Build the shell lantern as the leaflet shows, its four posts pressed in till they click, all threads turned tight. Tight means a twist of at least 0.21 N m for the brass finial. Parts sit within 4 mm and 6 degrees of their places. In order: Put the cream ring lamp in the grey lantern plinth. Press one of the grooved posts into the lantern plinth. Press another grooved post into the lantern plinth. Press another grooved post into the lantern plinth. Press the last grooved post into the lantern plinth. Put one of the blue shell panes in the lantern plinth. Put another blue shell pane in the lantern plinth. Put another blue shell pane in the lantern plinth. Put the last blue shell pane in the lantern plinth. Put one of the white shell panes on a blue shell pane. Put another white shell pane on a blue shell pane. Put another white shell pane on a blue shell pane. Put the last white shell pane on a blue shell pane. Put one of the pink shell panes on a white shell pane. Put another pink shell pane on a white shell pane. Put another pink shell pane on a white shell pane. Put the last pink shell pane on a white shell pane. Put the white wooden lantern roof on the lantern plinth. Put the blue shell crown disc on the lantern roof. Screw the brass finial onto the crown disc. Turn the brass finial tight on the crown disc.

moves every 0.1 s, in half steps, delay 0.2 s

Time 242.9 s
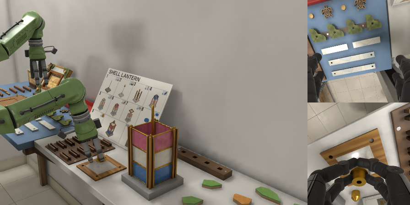C518 R447628498523597508466500594000t518492641i518504640m482517646r482483646e378572439 L366583601500600500547500412126t518574647i518426647m482426647r482574647e335548536

Rt500492503i500511505m500493498r500507498
Rt500489503i500515505m500498499r500503499
Rt500495502i500507502m500492497r500508497
Rt500508497i500489495m500480492r500521491
Rt500518492i500475487m500469484r500531484
Ri500479489m500470485
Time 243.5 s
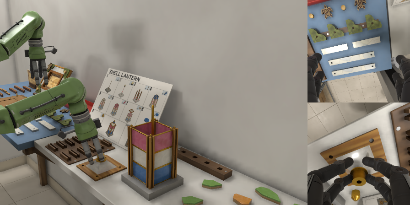C518 R447628498523597508466500594014t518484644i518514644m482518646r482482646e378572439 L366583601500600500547500412126t518574647i518426647m482426647r482574647e335548536

Rt500508496i500488494
Rt500502499i500497499m500478491r500522490
Rt500495502i500506503m500488496r500512496
Rt500489505i500515506m500497500r500503500
Rt500490503r500503499
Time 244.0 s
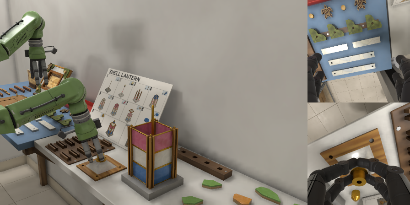C518 R447628498523597508466500594001t518489642i518506641m482518646r482483646e378572439 L366583601500600500547500412126t518574647i518426647m482426647r482574647e335548536

Rt500502499i500498499m500485494r500515494
Rt500515493i500481490m500474487r500526487
Rt500518492i500475487m500469484r500531484
Ri500484492m500470485
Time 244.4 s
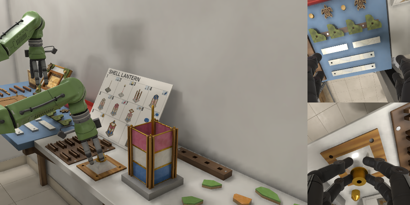C518 R447628498523597508466500594000t518492641i518504640m482517646r482483646e378572439 L366583601500600500547500412126t518574647i518426647m482426647r482574647e335548536

Rt500505498i500492497m500474488r500526488
Rt500499500i500501501m500483493r500517493
Rt500492503i500511504m500493498r500507498
Rt500489504i500515505m500497499r500503499
Rt500495502i500507503m500492497r500508497
Rt501508497i500489496m500480492r500521492
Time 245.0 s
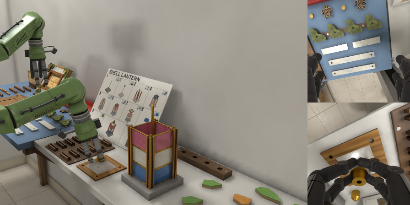C518 R447627498523597508466500594011t518485644i518512643m482518646r482482646e378572439 L366583601500600500547500412126t518574647i518426647m482426647r482574647e335548536

Rt501518491i500475487m500469484r500531484
Rt500515493i500479489m500470485
R500496498t500508496i500488493m500470485
R500484498t500502500i500497499m500478491r500522491
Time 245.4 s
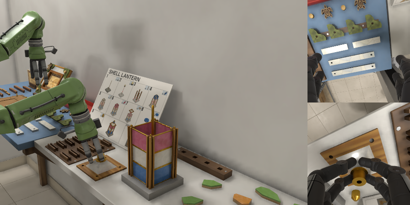C518 R447628498523597508466500594000t519492641i518503640m482517645r482484646e378572439 L366583601500600500547500412126t518574647i518426647m482426647r482574647e335548536

R500466498t500495502i500506503m500488496r500512496
R508450499t500489504i500515505m500497499r500502499
R518438500i500514505m500497499r500503499
R531422502t500502499i500498499m500485494r500515494
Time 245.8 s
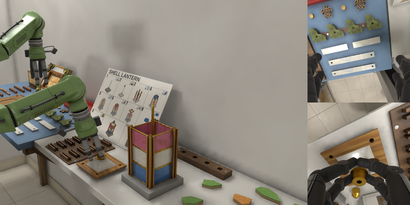C518 R447623498523597508466500594001t519489642i518506641m482518646r482483646e378571439 L366583601500600500547500412126t518574647i518426647m482426647r482574647e335548536

R539406503500502500500t500515494i500481491m500474488r500527488
R545398502t500518492i500475487m500469485r500531484
R544396500i500483492m500470485
R544396500t500505498i500492497m500474488r500526488
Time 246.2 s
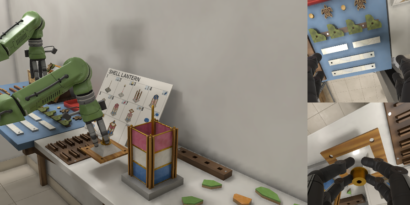C518 R454606498523597508467500594000t519492641i518504640m482518646r482483646e386567445 L366583601500600500547500412126t518574647i518426647m482426647r482574647e335548537

R545396502500502500500t500499500i500501501m500483493r500517493
R545396502t500492503i500511504m500493498r500507498
R544396500t500489503i500515505m500497499r500503499
R548398496t500495502i500507503m500492498r500508497
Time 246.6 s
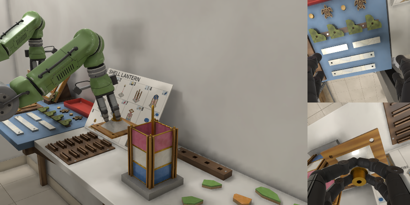C518 R464584499523597508468500595000t519491642i518505641m482518646r482483646e397557453 L366583601500600500547500412126t518574647i518426647m482426647r482574647e335548536

R549402489t500508497i500489495m500479491r500521491
R556416466500502500500t500518492i500475487m500469484r500531484
R561436443i500479489
R560462423502502498500t500508496i500488494m500470485
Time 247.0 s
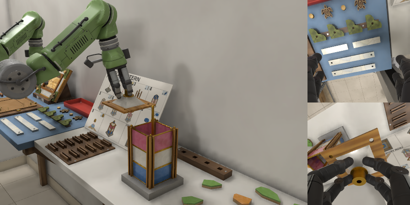C518 R475564498523597508468500595002t519489642i518507641m482518646r482483646e407543457 L366583601500600500547500412126t518574647i518426647m482426647r482574647e335548536

R557482414t500502499i500497499m500478491r500522490
R548494421t500495502i500506503m500488496r500512495
R536498437t500489504i500515506m500498500r500503499
R521506459m500497499
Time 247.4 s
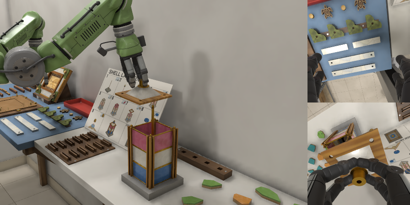C518 R488557482523597508469499595000t519491641i518504640m482517646r482483646e414538452 L366583601500600500547500412126t518574647i518426647m482426647r482574647e335548536

R509514479t500502499i500499499m500485494r500515494
R503510492t500515494i500481491m500473488r500526488
Rt500518492i500475487m500469484r500531484
Rt500512495i500483491m500470485r500530485
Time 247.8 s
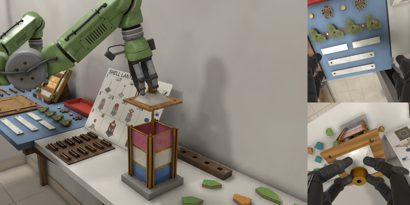C518 R492559475524597508469499595010t519486644i518512643m482518646r482483646e415540449 L366583601500600500547500412126t518574647i518426647m482426647r482574647e335548536

Rt500505498i500492496m500474488r500526488
Rt500499501i500501501m500483493r500517493
R498500500t500492503i500511505m500493498r500507498
R496502501t500489503i500514505m500497499r500503499
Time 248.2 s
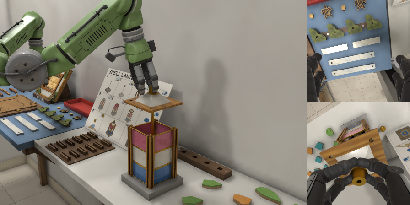C518 R492559475524597508469500595000t519491642i518505641m482518646r482483646e415540449 L366583601500600500547500412126t518574647i518426647m482426647r482574647e335548536

R496510501t500497501i500505501m500489496r500511496
R496526499t500510496i500487494m500477490r500523490
R498538498t500518492i500476487m500469484r500531484
R498536498500502500500i500481490
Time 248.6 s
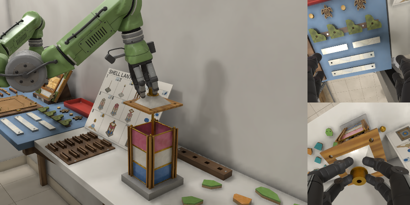C518 R492562475524597508469500595007t519488643i518510642m482518646r482483646e415542449 L366583601500600500547500412126t518574647i518426647m482426647r482574647e335548536

R498526498t500507496i500489494m500471485r500529485
R498516498t500501500i500499500m500480492r500520492
R498512498t500493503i500508504m500490497r500510497
R498510498t500489504i500515506m500497499r500503499
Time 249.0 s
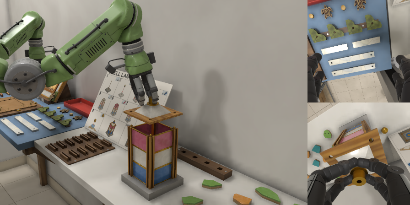C518 R492568475524597508470500595000t519492641i518504640m482517646r482483646e414547449 L366583601500600500547500412126t518574647i518426647m482426647r482574647e335548536

R498508498t500491503i500512505m500496499r500504499
R498504498t500504498i500495497m500483493r500517493
Rt500516493i500478489m500472486r500528486
Rt500517492i500476487m500469484r500531484
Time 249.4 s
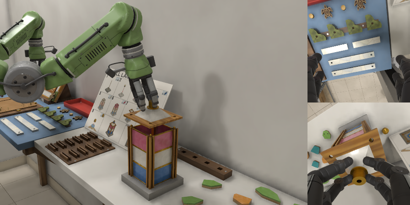C518 R492571475524597508470500595008t519487643i518511643m482518646r482483646e413548449 L366583601500600500547500412126t518574647i518426647m482426647r482574647e335548536

Rt500510495i500485493m500470485
Rt500504498i500495498m500476489r500524489
Rt500497502i500504503m500486495r500514495
R498504498t500490504i500514505m500496499r500504499
R498520498t500490503i500514505m500497499r500503499
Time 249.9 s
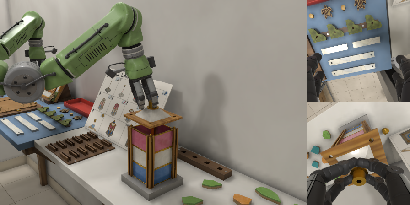C518 R492571475524597508470500595000t519491642i518504640m482517646r482483646e413548449 L366583601500600500547500412126t518574647i518426647m482426647r482574647e335548536

R498530498t500498500i500503501m500489496r500511496
R498528498t500511495i500485493m500477490r500523490
R498518498t500518492i500475487m500469484r500531484
R498514498t500514494i500481490m500470485
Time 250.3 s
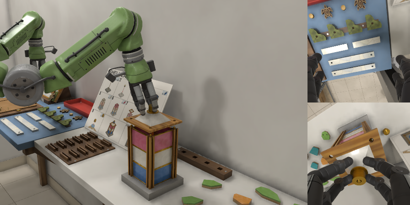C518 R492575475524597508470500595013t519485644i518513644m482518646r482483646e412551449 L366583601500600500547500412126t518574647i518426647m482426647r482574647e335548536

R498512498t500508497i500489495m500471486r500529485
Rt500501500i500499500m500480492r500520492
R498500498t500494503i500508504m500490497r500510497
Rt500489503i500515505m500497499r500503499
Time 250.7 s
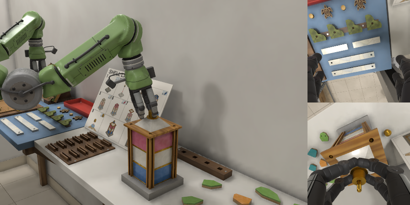C518 R492579475524597508470500595000t519493641i518504640m482517646r482483646e412553448 L366583601500600500547500412126t518574647i518426647m482426647r482574647e335548536

Rt500491503i500512504m500496499r500504499
Rt500497501i500504501m500493498r500507498
Rt500491504i500510504m500503502r500497502
Rt500474506i500525506m500520504r500479504
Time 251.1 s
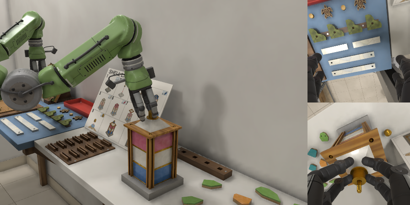C518 R492578475524597508470500595018t519483645i518516645m482518646r482482646e412553448 L366583601500600500547500412126t518574647i518426647m482426647r482574647e335548536

Rt500454503i500547504m500540504r500457503
Rt500455498i500547498m500547499r500453499
Ri500530496
Rt500487497i500516496m500520496r500481496
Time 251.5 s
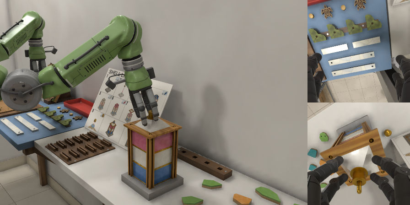C518 R492579475524597508470500595102t519439650i518558651m482554651r482445651e412553448 L366583601500600500547500412126t518574647i518426647m482426647r482574647e335548536

Ri500507498m500509497
Rt500498499
hold
R500486498t500510500i500495500m500496500r500504500
